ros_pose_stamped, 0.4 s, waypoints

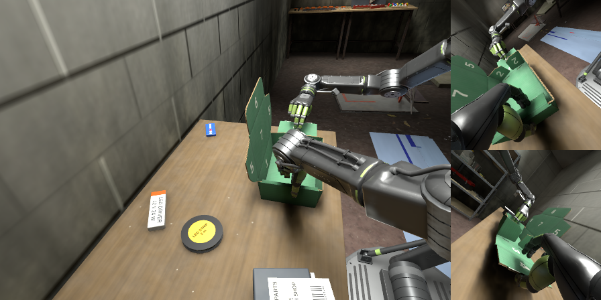R 486 -245 860, 14 54 -83, 13 82 56, 42, tips 15 18 124, 23 75 125, 6 75 125, -9 40 66, -22 39 60. L 472 104 861, 0 0 -100, 0 100 0, 36, tips 15 -21 124, 23 -72 125, 7 -73 126, -10 -40 64, -22 -40 58. Base. Camera 472 654 1356, 28 -78 -56, -95 -30 -6
right_pose: {position: {x: 0.4864, y: -0.2453, z: 0.8603}, orientation: {x: 0.085, y: 0.952, z: 0.290, w: 0.048}}
right_gripper: {position: 0.0420}
right_thumb: {thumb_x: 0.0151, thumb_y: 0.0182, thumb_z: 0.1243}
right_index: {index_x: 0.0233, index_y: 0.0754, index_z: 0.1253}
right_middle: {middle_x: 0.0063, middle_y: 0.0750, middle_z: 0.1254}
right_ring: {ring_x: -0.0095, ring_y: 0.0399, ring_z: 0.0663}
right_little: {little_x: -0.0216, little_y: 0.0391, little_z: 0.0595}
left_pose: {position: {x: 0.4724, y: 0.1042, z: 0.8608}, orientation: {x: 0.002, y: 1.000, z: 0.001, w: 0.002}}
left_gripper: {position: 0.0360}
left_thumb: {thumb_x: 0.0152, thumb_y: -0.0213, thumb_z: 0.1241}
left_index: {index_x: 0.0234, index_y: -0.0720, index_z: 0.1254}
left_middle: {middle_x: 0.0073, middle_y: -0.0728, middle_z: 0.1260}
left_ring: {ring_x: -0.0100, ring_y: -0.0404, ring_z: 0.0640}
left_little: {little_x: -0.0217, little_y: -0.0397, little_z: 0.0584}
base: {forward: 0.0000, left: 0.0000, turn_left: 0.000}

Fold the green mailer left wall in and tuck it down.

right_pose: {position: {x: 0.4863, y: -0.2453, z: 0.8601}, orientation: {x: 0.086, y: 0.952, z: 0.290, w: 0.047}}
right_gripper: {position: 0.0416}
right_thumb: {thumb_x: 0.0152, thumb_y: 0.0180, thumb_z: 0.1247}
right_index: {index_x: 0.0233, index_y: 0.0750, index_z: 0.1254}
right_middle: {middle_x: 0.0063, middle_y: 0.0751, middle_z: 0.1255}
right_ring: {ring_x: -0.0097, ring_y: 0.0400, ring_z: 0.0665}
right_little: {little_x: -0.0214, little_y: 0.0389, little_z: 0.0604}
left_pose: {position: {x: 0.4718, y: 0.1059, z: 0.8598}, orientation: {x: 0.002, y: 1.000, z: 0.002, w: 0.001}}
left_gripper: {position: 0.0157}
left_thumb: {thumb_x: 0.0152, thumb_y: -0.0282, thumb_z: 0.1231}
left_index: {index_x: 0.0234, index_y: -0.0674, index_z: 0.1250}
left_middle: {middle_x: 0.0062, middle_y: -0.0675, middle_z: 0.1246}
left_ring: {ring_x: -0.0100, ring_y: -0.0404, ring_z: 0.0625}
left_little: {little_x: -0.0204, little_y: -0.0393, little_z: 0.0560}
base: {forward: 0.0000, left: -0.0001, turn_left: 0.000}
